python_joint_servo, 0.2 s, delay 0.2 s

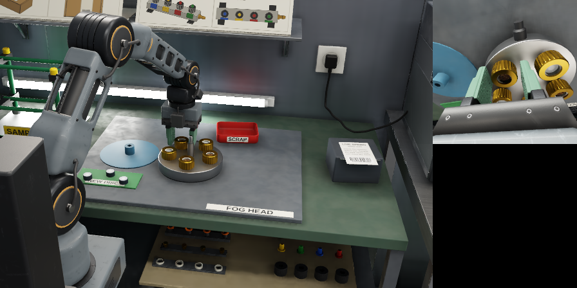R joints 19 33 92 0 56 165, 532 -160 64, 0 0 -100, -6 -100 0, 47. Torso joints 454. Base. Camera -670 -404 698, 88 11 -47, 14 -99 3
arm.servo_j([0.326, 0.570, 1.599, 0.001, 0.969, 2.877])
arm.gripper.move(0.047)
torso.move(0.454)
base.move(0.000, 0.000, 0.000)

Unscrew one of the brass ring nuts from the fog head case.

arm.gripper.move(0.026)
